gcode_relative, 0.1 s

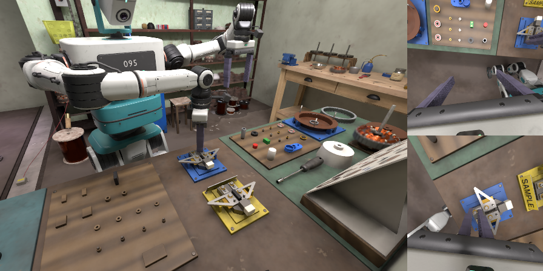R 401 109 41, 0 0 -100, 70 -71 0, 16. L 315 401 219, 0 0 -100, 0 -100 0, 128. Base. Camera 832 -282 444, -62 59 -52, 68 74 2

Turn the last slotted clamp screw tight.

T1 G91 G1 X0.0 Y0.0 Z0.0 A0.0 B0.0 C0.0 S8.7
